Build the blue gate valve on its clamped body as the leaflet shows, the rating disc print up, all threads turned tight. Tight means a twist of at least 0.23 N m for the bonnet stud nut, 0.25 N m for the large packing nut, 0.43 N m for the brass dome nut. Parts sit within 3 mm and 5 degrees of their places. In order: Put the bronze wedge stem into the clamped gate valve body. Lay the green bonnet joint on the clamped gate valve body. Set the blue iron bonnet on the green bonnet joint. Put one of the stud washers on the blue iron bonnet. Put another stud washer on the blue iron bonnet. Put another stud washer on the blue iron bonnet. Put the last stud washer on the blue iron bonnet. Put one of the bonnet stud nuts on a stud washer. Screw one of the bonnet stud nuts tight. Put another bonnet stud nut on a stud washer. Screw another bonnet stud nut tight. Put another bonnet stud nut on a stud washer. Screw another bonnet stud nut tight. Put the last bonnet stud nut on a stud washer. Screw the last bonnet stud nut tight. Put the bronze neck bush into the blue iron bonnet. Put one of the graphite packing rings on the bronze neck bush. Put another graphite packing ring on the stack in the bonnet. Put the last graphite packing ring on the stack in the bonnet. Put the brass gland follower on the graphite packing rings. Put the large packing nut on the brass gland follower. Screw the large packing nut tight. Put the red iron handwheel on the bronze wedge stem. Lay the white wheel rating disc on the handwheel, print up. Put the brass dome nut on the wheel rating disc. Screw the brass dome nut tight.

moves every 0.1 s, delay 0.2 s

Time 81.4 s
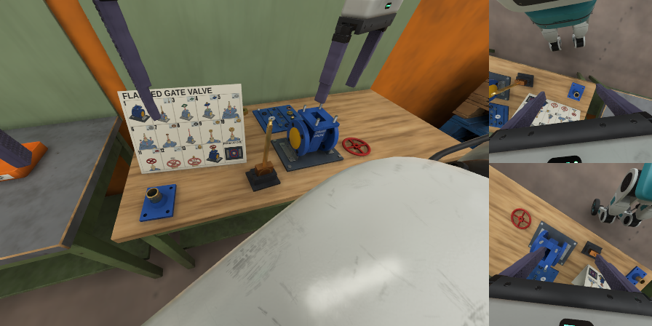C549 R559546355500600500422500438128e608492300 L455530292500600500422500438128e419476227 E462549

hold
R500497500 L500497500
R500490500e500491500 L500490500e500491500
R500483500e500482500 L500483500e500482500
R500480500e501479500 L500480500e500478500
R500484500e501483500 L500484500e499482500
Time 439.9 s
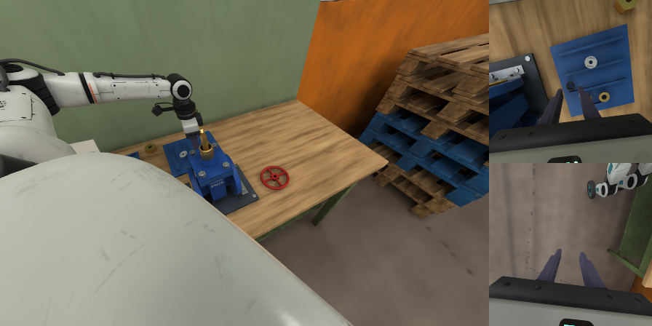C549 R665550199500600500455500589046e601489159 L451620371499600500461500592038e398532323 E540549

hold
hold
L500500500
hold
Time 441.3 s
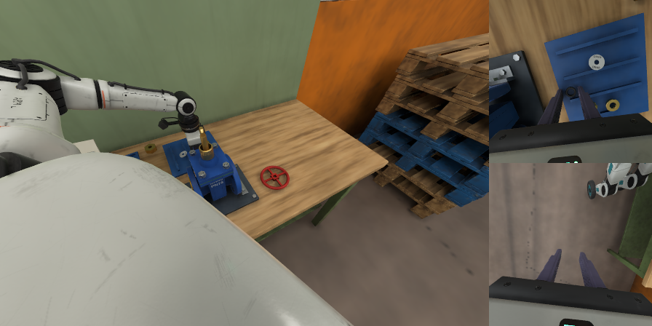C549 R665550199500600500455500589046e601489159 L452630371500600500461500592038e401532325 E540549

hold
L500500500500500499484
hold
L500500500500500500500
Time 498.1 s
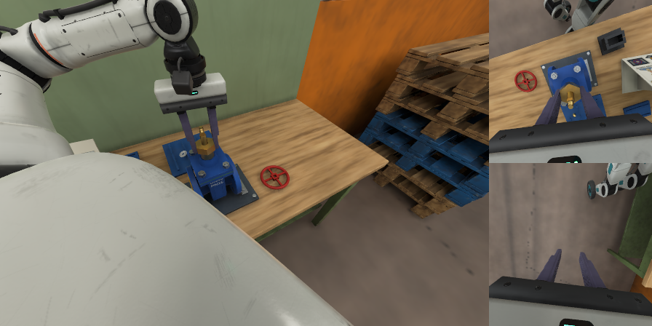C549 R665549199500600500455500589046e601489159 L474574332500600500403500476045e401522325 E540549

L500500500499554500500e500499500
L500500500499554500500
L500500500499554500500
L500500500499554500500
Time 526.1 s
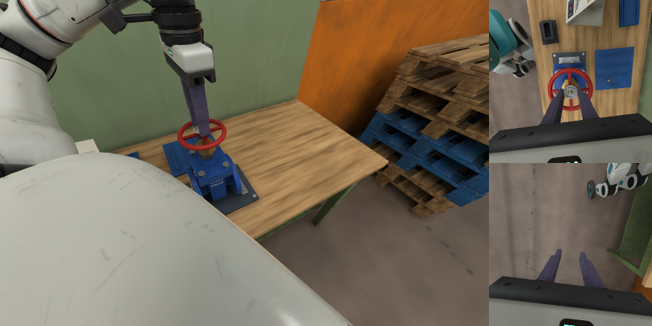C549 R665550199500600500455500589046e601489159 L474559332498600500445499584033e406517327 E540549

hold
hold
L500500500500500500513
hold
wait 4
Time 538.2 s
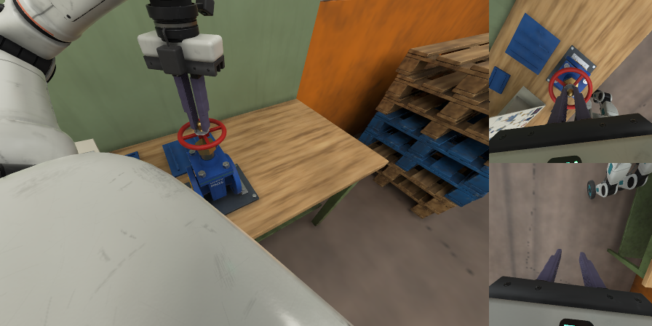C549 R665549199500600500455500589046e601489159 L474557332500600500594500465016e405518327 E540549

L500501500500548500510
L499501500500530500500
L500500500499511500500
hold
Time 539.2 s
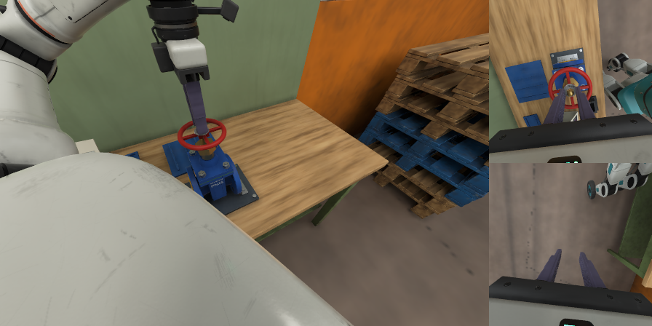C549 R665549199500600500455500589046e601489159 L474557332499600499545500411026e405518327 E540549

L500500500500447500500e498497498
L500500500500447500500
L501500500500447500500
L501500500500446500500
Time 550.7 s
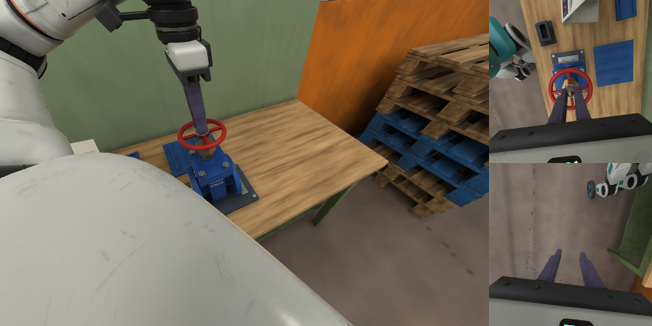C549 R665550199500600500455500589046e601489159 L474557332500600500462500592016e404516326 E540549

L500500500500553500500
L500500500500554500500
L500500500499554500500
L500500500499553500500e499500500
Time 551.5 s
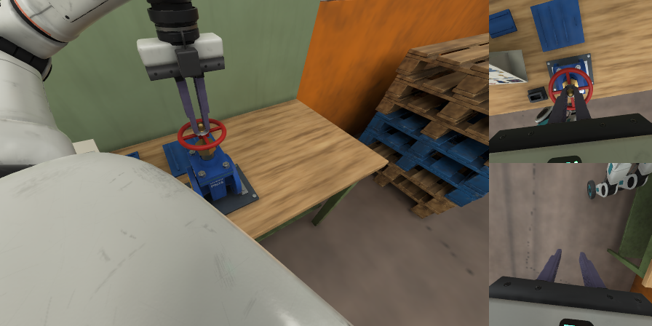C549 R665550199500600500455500589046e601489159 L474558332500600500594501535016e405517326 E540549

L500500500499553499500e499500499
L500500500500553500500
L500500500500554500500
L500500500499550500510
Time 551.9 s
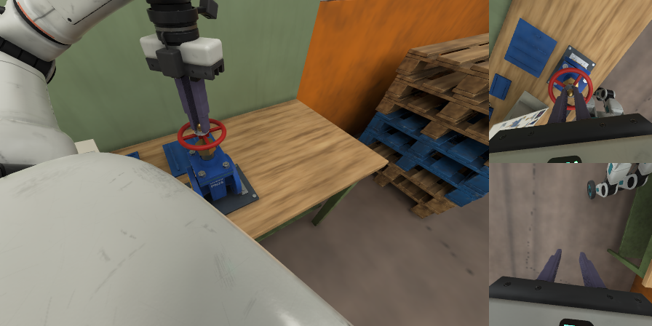C549 R665550199500600500455500589046e601489159 L474558332500600500590500456016e405518327 E540549

L500500500500531500500
L500500500500511500500
hold
hold
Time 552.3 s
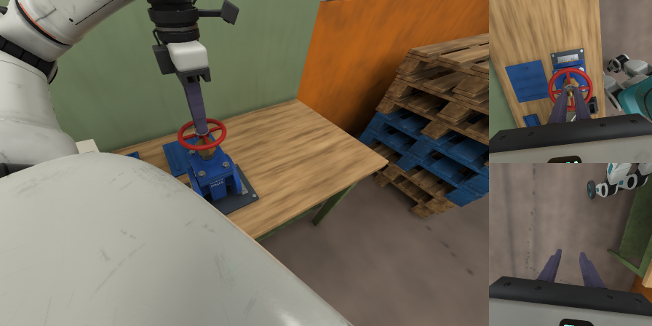C549 R665550199500600500455500589046e601489159 L474558332499600500544500410016e405518327 E540549

hold
hold
hold
L500500500500478500500
L500500500500455500500e498497498
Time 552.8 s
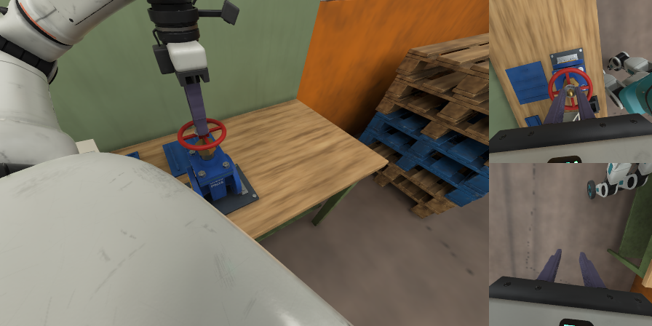C549 R665550199500600500455500589046e601489159 L474558332499600500543500409026e405518327 E540549

L500500500500447500500
L500499500500447500500
L500500500500447500500
L500500500500446500500
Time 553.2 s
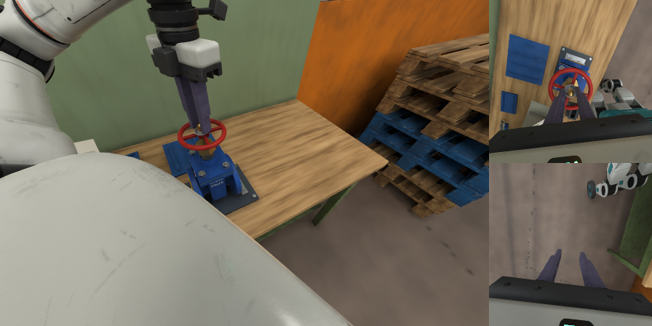C549 R665550199500600500455500589046e601489159 L474558332500600499587500451026e405518327 E540549

L500500500500446501500e499497499
L500500500500447501500
L501500500501447501500
L500500500501446500500
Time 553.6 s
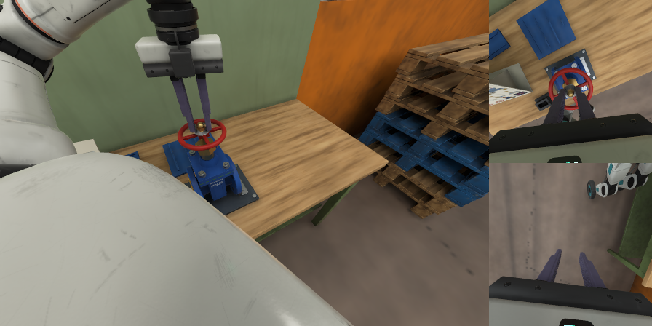C549 R665550199500600500455500589046e601489159 L474558332500600499598500520026e405518326 E540549

L500500500500446500500e499497498
L500500500500447500500
L500500500500447500500
L500500500500446500500
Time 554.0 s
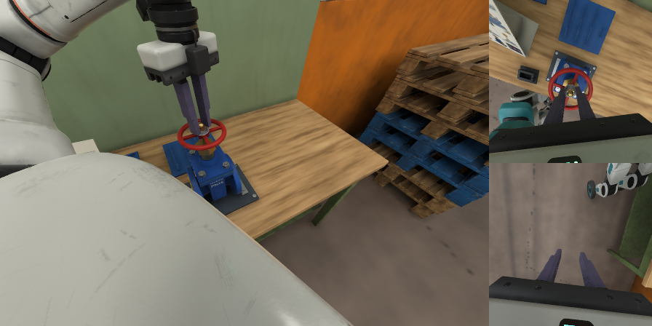C549 R665549199500600500455500589046e601489159 L475558332500600500545500589026e405517326 E540549

L500500500500446501500e499496499
L500500500500447501500
L500500500500447500500
L500500500500446500500
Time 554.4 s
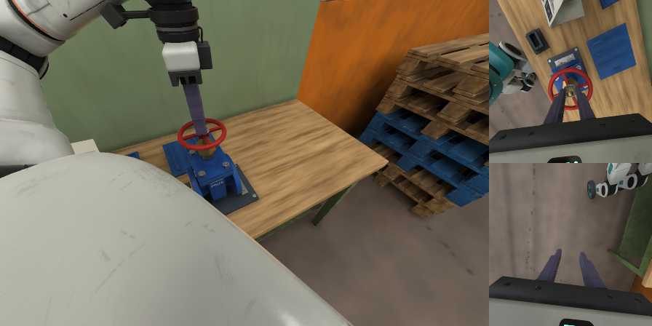C549 R665549199500600500455500589046e601489159 L474558332499600500466500594026e404516326 E540549

L500500500500446500500e499497498
L500500499500447500500
L500500499500447500500
L500500500500447500500
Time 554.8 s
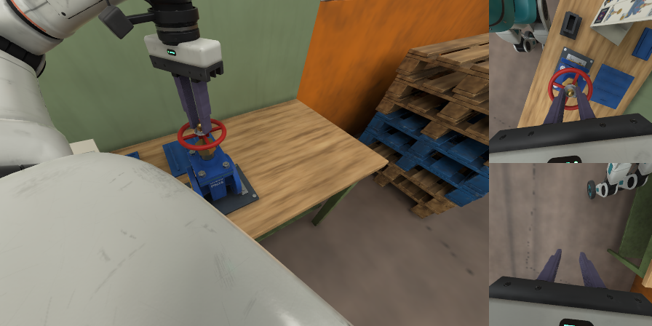C549 R665549199500600500455500589046e601489159 L474557332500600500409500541026e404515325 E540549

L500500501500446500500e498497498
L500500500500446500500
L500500500500447500500
L500500500500451500500
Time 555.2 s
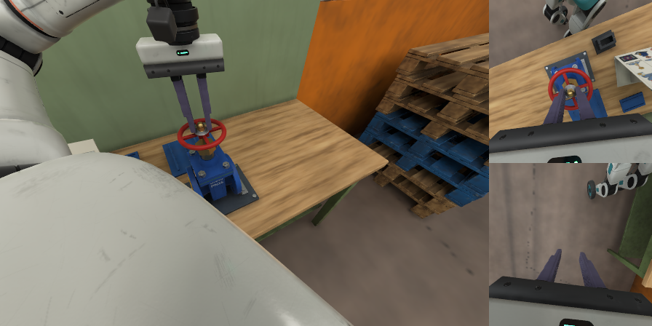C549 R665549199500600500455500589046e601489159 L474558332500600500407500462026e404514325 E540549

L500500500500469500500
L500500500500489500500
L500500500500498500500
L500500500500500500486
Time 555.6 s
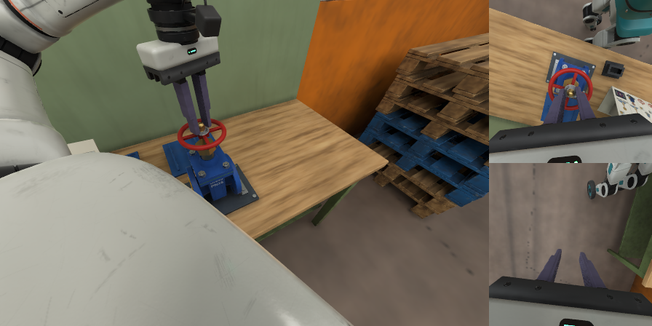C549 R665550199500600500455500589046e601489159 L474558332500600499442499418026e404514325 E540549

hold
hold
hold
hold
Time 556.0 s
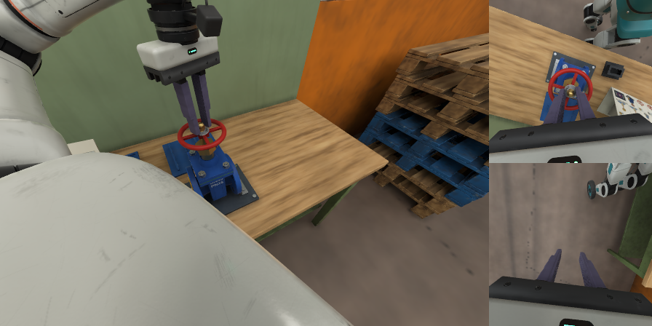C549 R665550199500600500455500589046e601489159 L474558332500600499443500418024e404514325 E540549

hold
L500500500500504500495
L500500500500522500500
L500500500500542500500e501499500
L500500500500552500500
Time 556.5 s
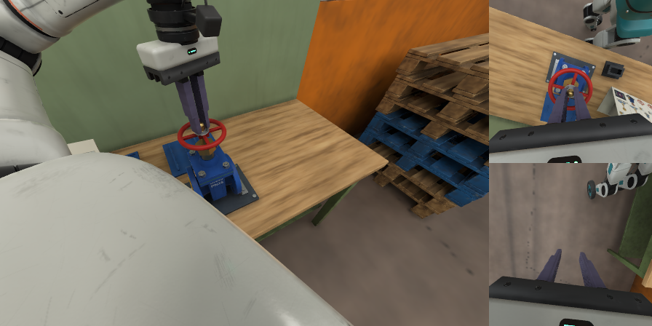C549 R665550199500600500455500589046e601489159 L474558332500600500441500419016e404514325 E540549

L500500500500554500500
L500500500500554500500
L500500500500553500500e500500500
L500500500500553500500
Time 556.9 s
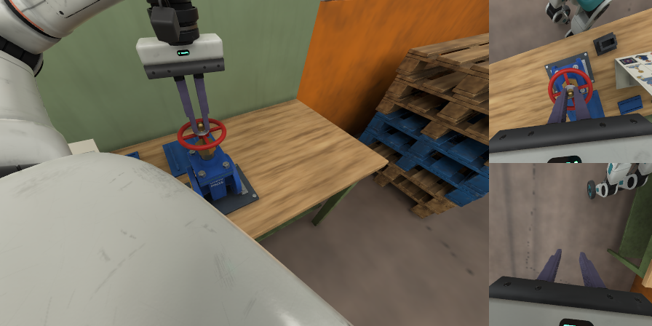C549 R665549199500600500455500589046e601489159 L474558332500600500403500477016e404515325 E540549

L500500500500554500500
L500500500499554500500
L500500500499553500500e499500500
L500500500499553500500
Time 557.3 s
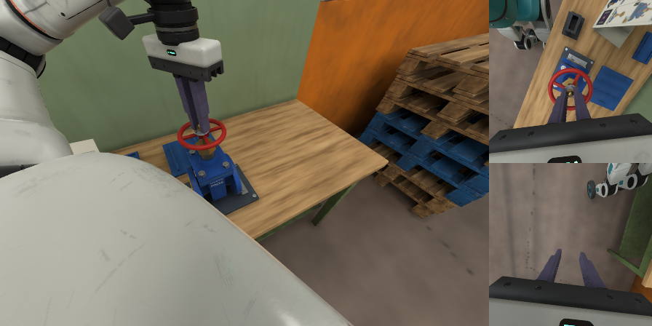C549 R665549199500600500455500589046e601489159 L474558332500600500416500555016e404515325 E540549

L500500500500554500500
L500500500499554500500
L500500500499554500500
L500500500499553500500e498499499
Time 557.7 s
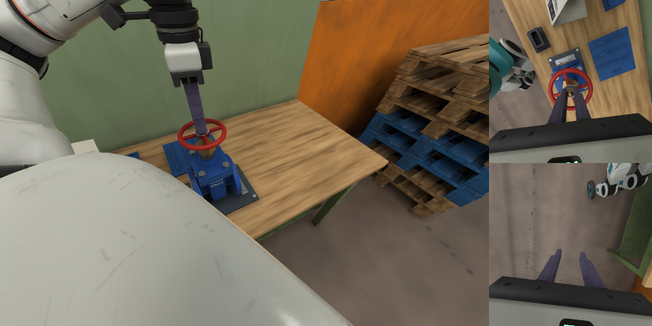C549 R665550199500600500455500589046e601489159 L474558332499600500481500598016e404516326 E540549

L500500500499553499500
L500500500499554500500
L500500500500554500500
L500500500500554500500
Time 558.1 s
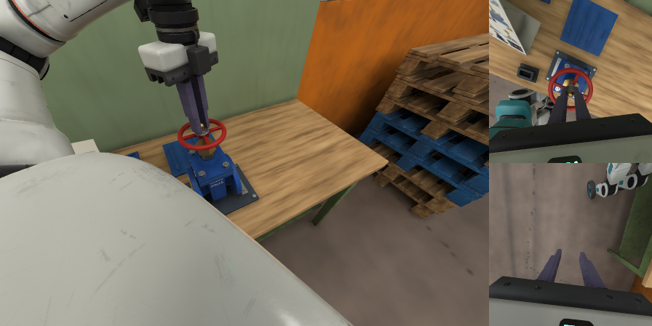C549 R665550199500600500455500589046e601489159 L474558332500600500558500582016e404516326 E540549

L500500500499553500500
L500500500499553500500e500499500
L500500500500554500500
L500500499500554500500
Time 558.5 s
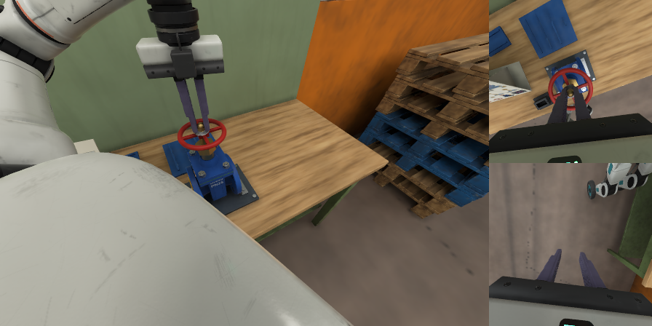C549 R665550199500600500455500589046e601489159 L474558332500600500599501515016e405518327 E540549

L500500500499553500500
L500500500499554500500
L500500500499550500510e499501500
L500500500499531500500
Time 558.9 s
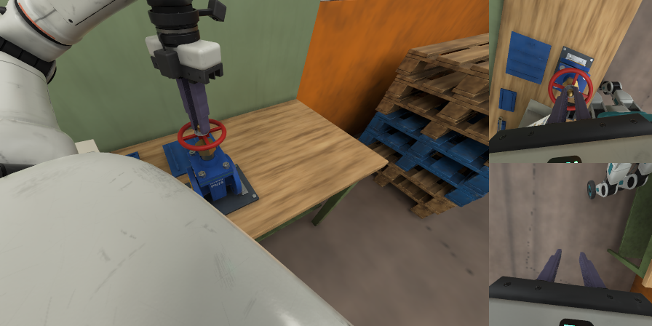C549 R665550199500600500455500589046e601489159 L474558332500600500579500439016e405518327 E540549

L500500500500511500500
hold
hold
hold
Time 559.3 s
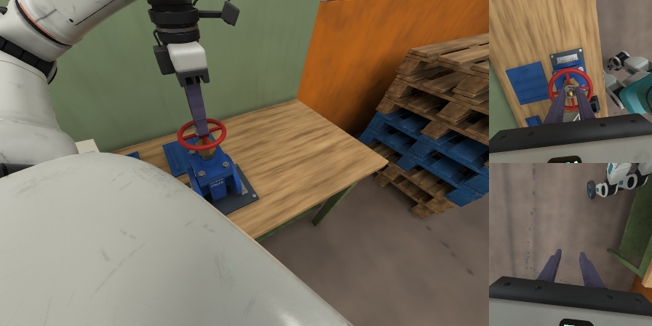C549 R665550199500600500455500589046e601489159 L474558332499600500541500409026e405518327 E540549

L500500500499478500500
L500500500500455500500
L500500500500447500500e499497498
L500500500500447500500
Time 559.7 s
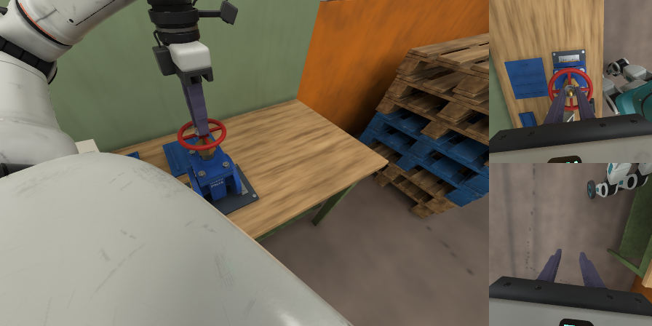C549 R665550199500600500455500589046e601489159 L474558332500600499561500421026e405518327 E540549

L500499500500446500500
L500500500500446501500
L500500500500447501500
L500500500501447500500e499496498
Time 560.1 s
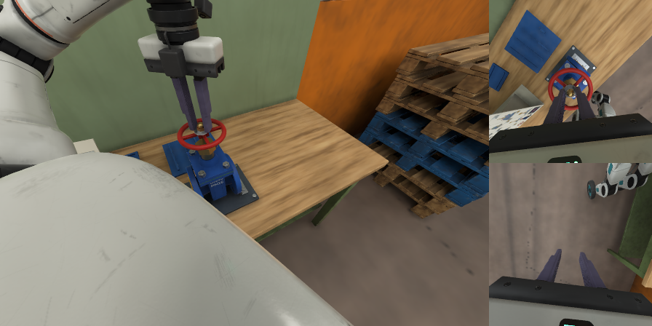C549 R665549199500600500455500589046e601489159 L474558332500600499599500489026e405518326 E540549

L500500500501446500500
L500500500500446500500
L500501500500447500500
L500500500500447501500
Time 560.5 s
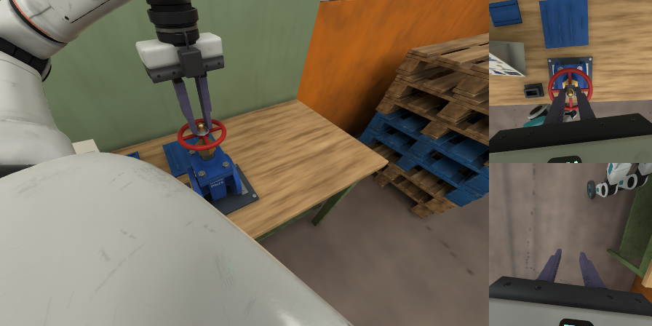C549 R665550199500600500455500589046e601489159 L474558332500600500577500564026e405517326 E540549

L500500500500447501500e500496499
L500500500500446500500
L500500500500446500500
L500500499500447500500
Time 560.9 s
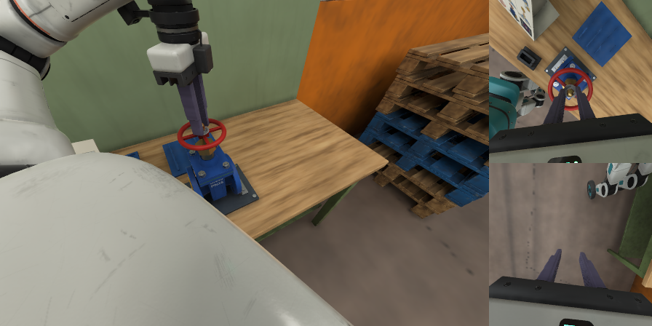C549 R665550199500600500455500589046e601489159 L474558332499600500507500600026e405516326 E540549

L500500500500447500500e499496498
L500500500500446500500
L500499500500446500500
L500500500500447500500
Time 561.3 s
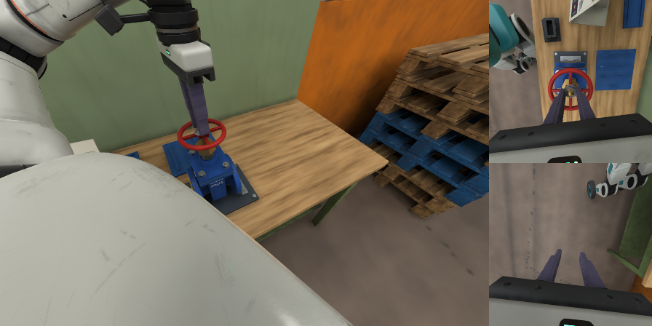C549 R665550199500600500455500589046e601489159 L474558332500600500433500574026e404516325 E540549

L500500500500447500500
L500500500500446500500e499497498
L500500500500446500500
L500500500500447500500
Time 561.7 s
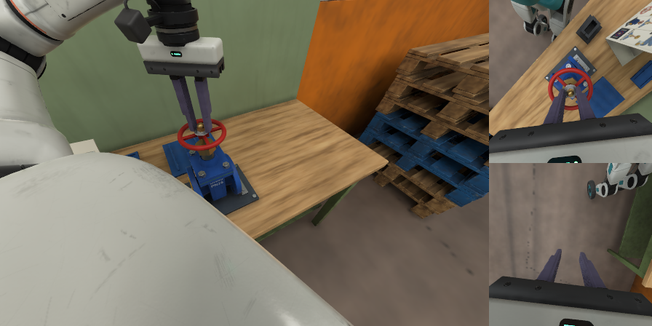C549 R665550199500600500455500589046e601489159 L474558332500600500400500503026e404516325 E540549

L500500500500447500500
L500500500500450500500e499496498
L500500500500469500500
L500500499500489500500
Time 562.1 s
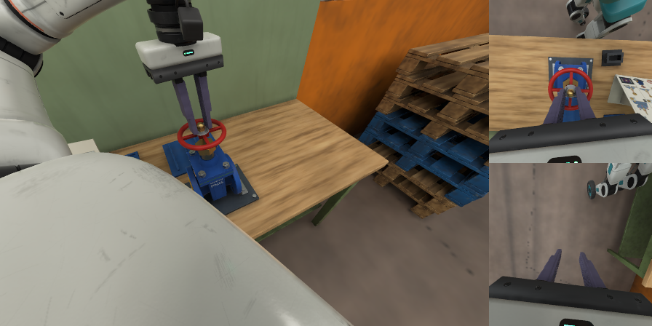C549 R665549199500600500455500589046e601489159 L474558332500600500428500431026e404515325 E540549

hold
L500500500500500500486
hold
hold
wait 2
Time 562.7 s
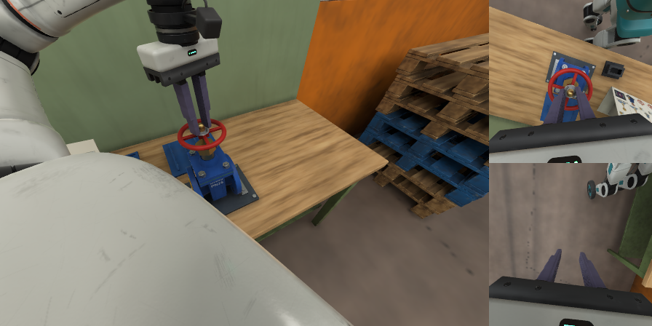C549 R665550199500600500455500589046e601489159 L474558332500600500442500418026e404514324 E540549

hold
L500500500500504500500
L500500500500523500495
L500500500500542500500
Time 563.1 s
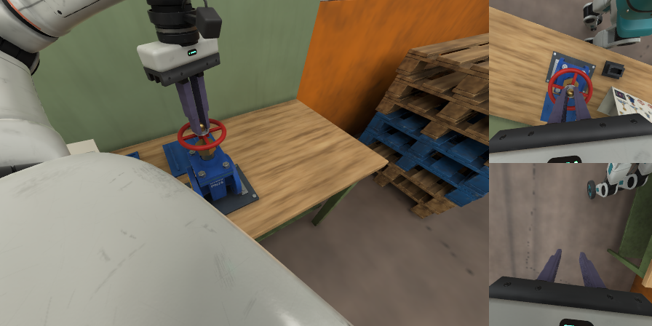C549 R665550199500600500455500589046e601489159 L474558332500600500442500419016e404514324 E540549

L500500500500551500500
L500500500500553500500
L500500500499554500500e500500500
L500500500499554500500
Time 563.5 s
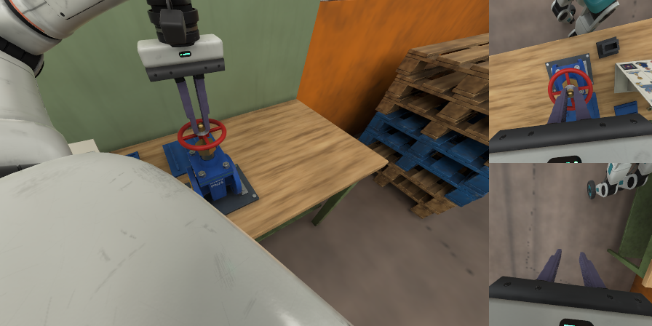C549 R665550199500600500455500589046e601489159 L474558332500600500405500468016e404515325 E540549

L500500500500553500500
L500500500500553500500
L500500500500554500500e500500500
L500500500499554499500
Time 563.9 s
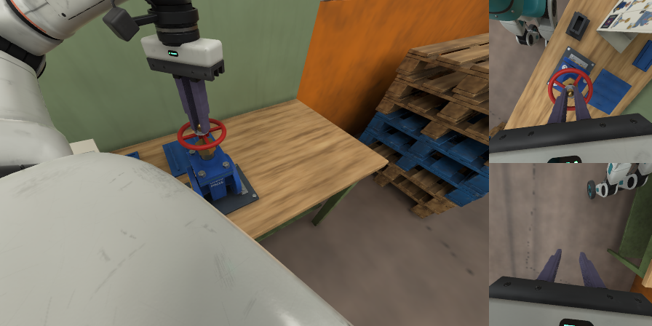C549 R665549199500600500455500589046e601489159 L474558332499600500411500546016e404515325 E540549

L500500500499553500500
L500500500500553500500
L500500500500554500500
L500500500499554500500e500499500
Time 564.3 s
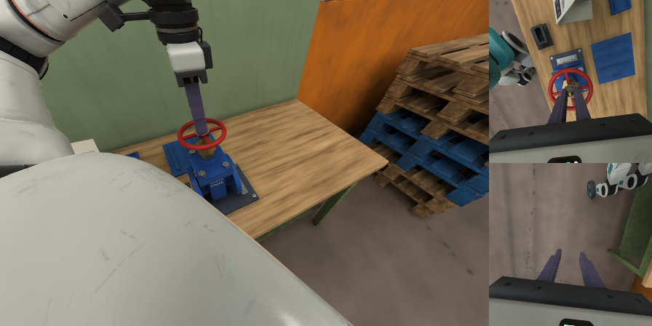C549 R665549199500600500455500589046e601489159 L474558332500600500472500596016e404516326 E540549

L500500500499553500500
L500500500500553500500
L500500500500554500500
L500500500499554500500
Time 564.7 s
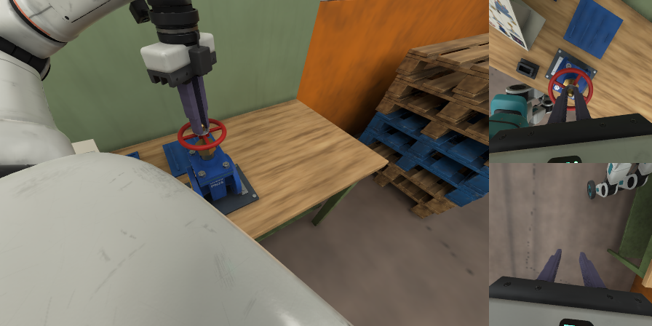C549 R665550199500600500455500589046e601489159 L474558332500600500541500591016e404517326 E540549

L500500500499553500500e498499499
L500500500500553500500
L500500500500554500500
L500500500499554500500
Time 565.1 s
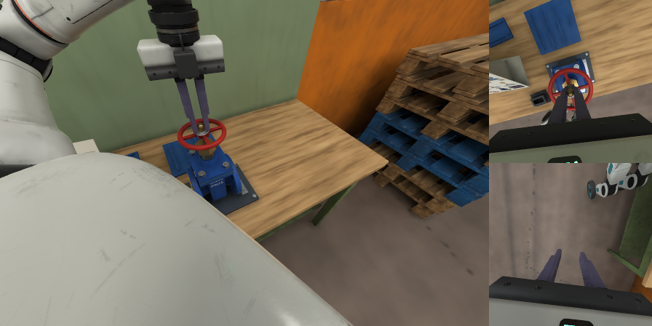C549 R665550199500600500455500589046e601489159 L474558332500600500597501525016e405517326 E540549

L500500500499553499500
L500500500500553499500
L500500500500553500500e499498499
L500500500500550500510
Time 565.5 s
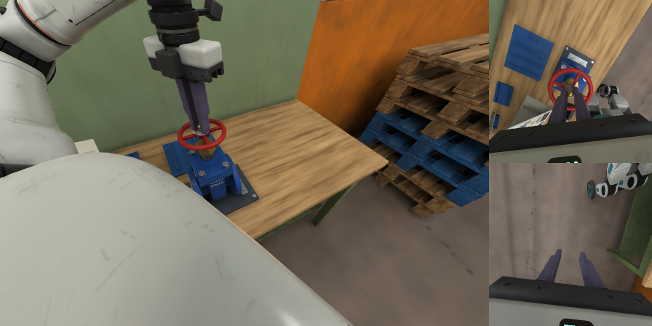C549 R665550199500600500455500589046e601489159 L474558332500600500590500456016e405518327 E540549

L500500500500531500500
L500500500499511500500
hold
L500500500500500500500
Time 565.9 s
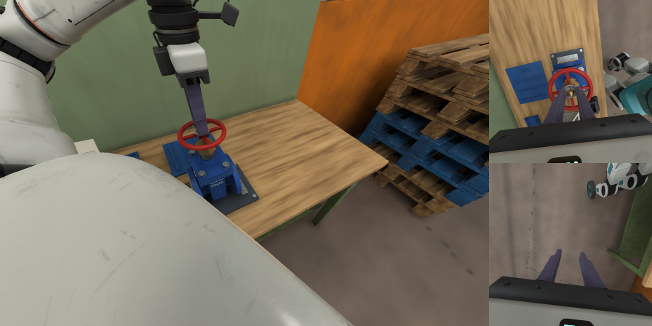C549 R665549199500600500455500589046e601489159 L474558332499600500542500409026e405518327 E540549

hold
hold
L500500500500478500500
L500500500500455500500
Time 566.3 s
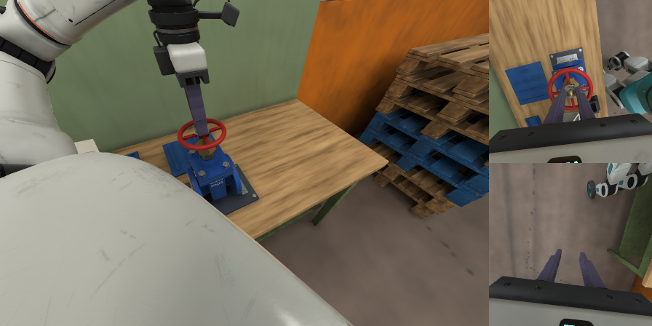C549 R665549199500600500455500589046e601489159 L474558332499600500542500409026e405518327 E540549

L500500500500447500500
L500500500500447500500
L500500500501446500500e498497498
L500500500501446501500
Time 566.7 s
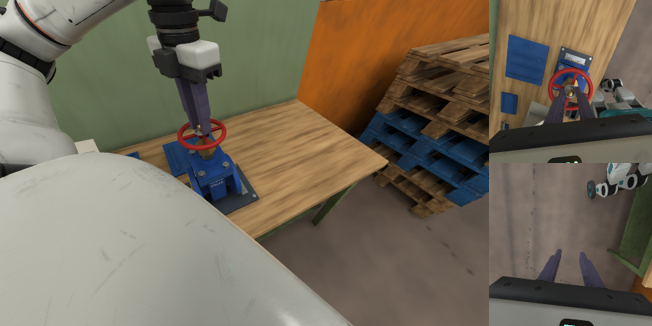C549 R665549199500600500455500589046e601489159 L474558332500600499587500451026e405518327 E540549

L500500500500447501500
L500500500500447500500
L500500500500446500500
L500500500500446500500e499497498
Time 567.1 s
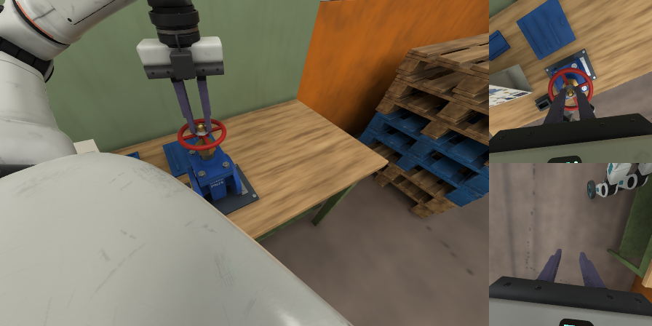C549 R665550199500600500455500589046e601489159 L474558332499600499596501529026e405518326 E540549

L500500500500447500500
L500499500500447500500
L500500500500446501500
L500500500500446501500e499496499
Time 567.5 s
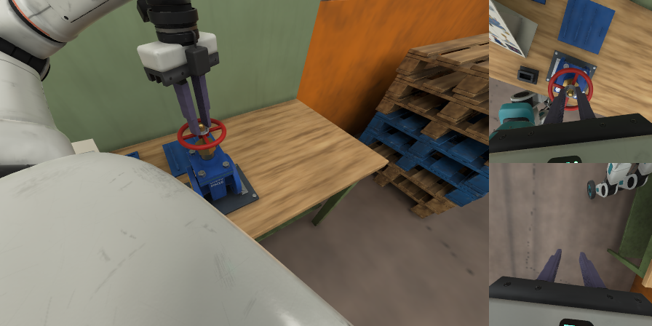C549 R665549199500600500455500589046e601489159 L474558332500600500546500589026e404517326 E540549

L500500500500447500500
L500500500500447500500
L500501500500446500500
L500500500500446500500
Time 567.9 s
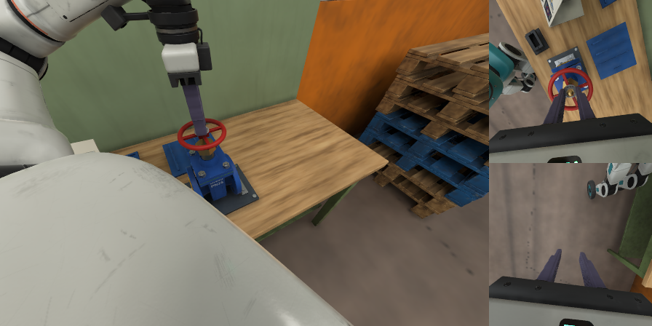C549 R665550199500600500455500589046e601489159 L474558332500600500467500595026e404516326 E540549

L500500500500447500500e500496498
L500500500500447501500
L500500500500446500500
L500500500500446500500
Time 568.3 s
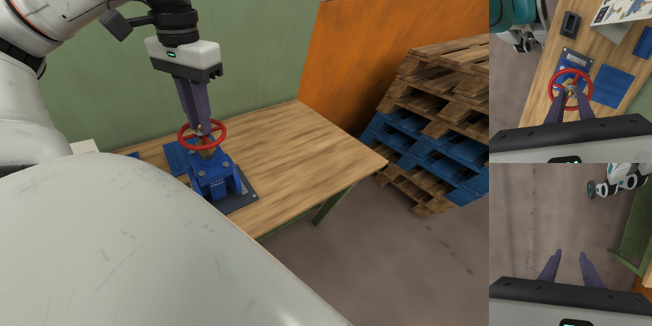C549 R665550199500600500455500589046e601489159 L474558332500600500414500551026e404516325 E540549

L500500500500447500500e498497498
L500500500500447500500
L500500499500447500500
L500500499500450500500
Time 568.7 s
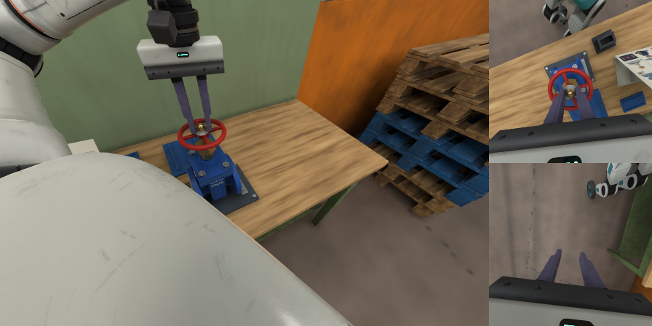C549 R665549199500600500455500589046e601489159 L474558332500600500407500463026e404515325 E540549

L500500500500469500500
L500500500500489500500
hold
hold
